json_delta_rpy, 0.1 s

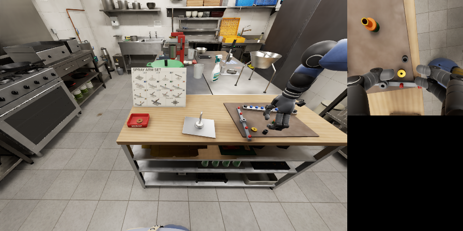R 669 -475 948, 0 1 -100, -100 10 0, 47, tips 0 -35 159, 15 34 161, -15 34 161. Base. Camera 139 2 1410, 75 9 -65, 12 -99 -1

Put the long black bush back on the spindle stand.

{"arm": {"position": {"x": 0.1, "y": -5.0, "z": -5.8}, "rotation": {"roll": 0.2, "pitch": 0.2, "yaw": 0.4}}}
